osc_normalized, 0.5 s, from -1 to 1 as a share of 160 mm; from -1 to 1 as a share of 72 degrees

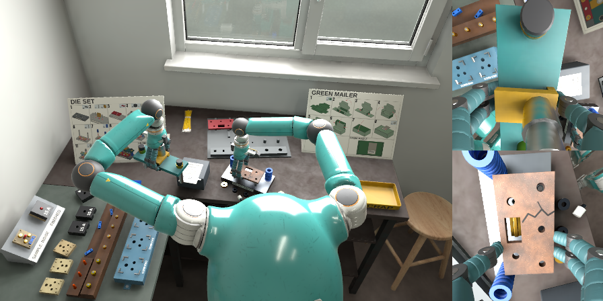R 526 7 821, -4 -5 -100, -84 55 0, 63, tips 0 -40 145, 12 40 146, -12 40 146. L 455 334 989, 0 0 -100, 84 -54 0, 65, tips 0 41 145, 12 -41 146, -12 -41 146. Base. Camera -542 209 1979, 71 -9 -69, -12 -99 1

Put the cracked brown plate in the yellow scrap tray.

[0.001, 0.000, 0.063, 0.000, 0.000, 0.000, 0.23, 0.000, 0.000, 0.000, 0.000, 0.000, 0.000, 0.000, 0.000, 0.000, 0.000, 0.000, 0.000, 0.000, 0.000, 0.000, 0.21, 0.000, 0.000, 0.000, 0.000, 0.000, 0.000, 0.000, 0.000, 0.000, 0.000, 0.000, 0.000]
